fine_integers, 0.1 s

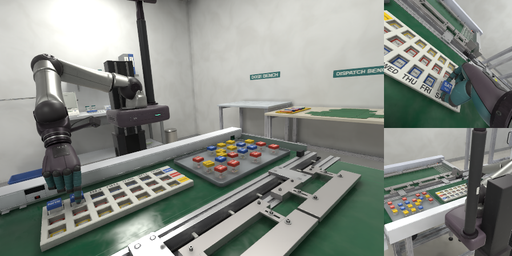R 514 -336 38, 0 0 -100, 100 0 0, 19, tips 15 24 124, 14 70 125, 7 45 62, -10 41 56, -22 41 51. Base. Camera 1067 -345 286, -80 56 -21, 59 81 -8
51428,-33563,3769,22174,22234,23,1866,1485,2390,12396,1446,7029,12515,657,4484,6224,-1012,4148,5634,-2183,4135,5115,0,0,0

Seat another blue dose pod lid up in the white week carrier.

51495,-33570,4371,22171,22233,24,2017,1485,2190,12396,1426,7030,12515,657,4384,6824,-1012,4048,6034,-2183,4035,5415,-12,0,0
